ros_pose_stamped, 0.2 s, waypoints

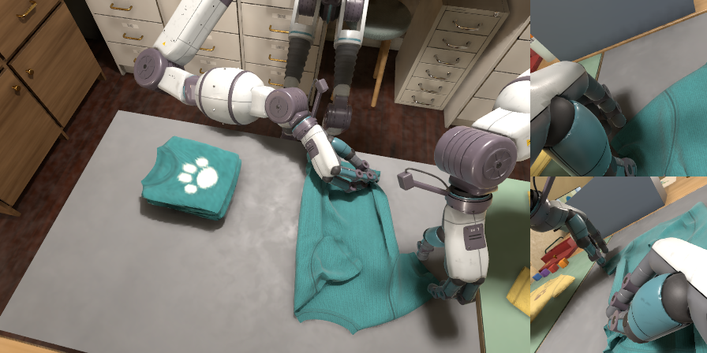R 639 145 33, 1 92 -38, 100 0 3, 0, tips 22 53 153, 30 65 155, 5 61 155. L 840 273 49, 1 0 -100, -92 -40 -1, 44, tips 21 -26 153, 30 -90 155, 5 -90 155. Base. Camera 1061 -14 694, -49 -10 -87, -19 98 0
right_pose: {position: {x: 0.6387, y: 0.1449, z: 0.0335}, orientation: {x: -0.582, y: -0.595, z: -0.402, w: 0.382}}
right_gripper: {position: 0.0000}
right_thumb: {thumb_x: 0.0222, thumb_y: 0.0533, thumb_z: 0.1530}
right_index: {index_x: 0.0303, index_y: 0.0652, index_z: 0.1552}
right_middle: {middle_x: 0.0051, middle_y: 0.0610, middle_z: 0.1548}
left_pose: {position: {x: 0.8404, y: 0.2730, z: 0.0489}, orientation: {x: -0.836, y: 0.548, z: -0.004, w: 0.001}}
left_gripper: {position: 0.0439}
left_thumb: {thumb_x: 0.0214, thumb_y: -0.0257, thumb_z: 0.1531}
left_index: {index_x: 0.0303, index_y: -0.0903, index_z: 0.1550}
left_middle: {middle_x: 0.0053, middle_y: -0.0897, middle_z: 0.1546}
base: {forward: 0.0000, left: 0.0000, turn_left: 0.000}

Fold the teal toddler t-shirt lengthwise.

right_thumb: {thumb_x: 0.0227, thumb_y: 0.0676, thumb_z: 0.1479}
right_index: {index_x: 0.0291, index_y: 0.0529, index_z: 0.1503}
right_middle: {middle_x: 0.0060, middle_y: 0.0554, middle_z: 0.1519}
left_pose: {position: {x: 0.8391, y: 0.2729, z: 0.0360}, orientation: {x: -0.848, y: 0.530, z: -0.004, w: 0.002}}
left_gripper: {position: 0.0442}
left_thumb: {thumb_x: 0.0217, thumb_y: -0.0257, thumb_z: 0.1531}
left_index: {index_x: 0.0308, index_y: -0.0902, index_z: 0.1550}
left_middle: {middle_x: 0.0054, middle_y: -0.0898, middle_z: 0.1546}
base: {forward: 0.0000, left: 0.0001, turn_left: 0.000}
